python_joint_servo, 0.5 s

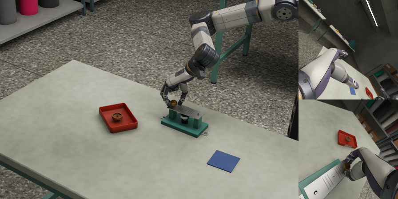R joints -19 66 16 111 30 -97 92, 389 -583 89, 0 1 -100, 13 -99 -1, 27, tips 15 26 124, 24 68 126, 6 69 125, -10 43 56, -22 41 51. L joints 31 17 -9 89 93 -53 30, 634 83 284, -8 -100 0, -99 8 -7, 96, tips 15 12 123, 21 -106 124, 4 -106 125, -13 -107 122, -28 -104 102. Torso joints 722. Base. Camera 1983 -362 1082, -84 -17 -52, -22 97 4
right.servo_j([-0.325, 1.147, 0.276, 1.941, 0.529, -1.687, 1.607])
right.gripper.move(0.027)
right.move_thumb(0.015, 0.026, 0.124)
right.move_index(0.024, 0.068, 0.126)
right.move_middle(0.006, 0.069, 0.125)
right.move_ring(-0.010, 0.043, 0.056)
right.move_little(-0.022, 0.041, 0.051)
left.servo_j([0.544, 0.304, -0.153, 1.548, 1.615, -0.922, 0.517])
left.gripper.move(0.096)
left.move_thumb(0.015, 0.012, 0.123)
left.move_index(0.021, -0.106, 0.124)
left.move_middle(0.004, -0.106, 0.125)
left.move_ring(-0.013, -0.107, 0.122)
left.move_little(-0.028, -0.104, 0.102)
torso.move(0.722)
base.move(0.000, 0.000, 0.000)

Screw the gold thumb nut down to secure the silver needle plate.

right.servo_j([-0.775, 1.035, 0.763, 1.903, 0.959, -1.007, 0.396])
right.gripper.move(0.034)
right.move_thumb(0.015, 0.022, 0.124)
right.move_index(0.023, 0.071, 0.126)
right.move_middle(0.006, 0.071, 0.126)
right.move_ring(-0.010, 0.041, 0.064)
right.move_little(-0.021, 0.040, 0.058)
left.servo_j([0.543, 0.303, -0.153, 1.545, 1.616, -0.922, 0.513])
torso.move(0.723)
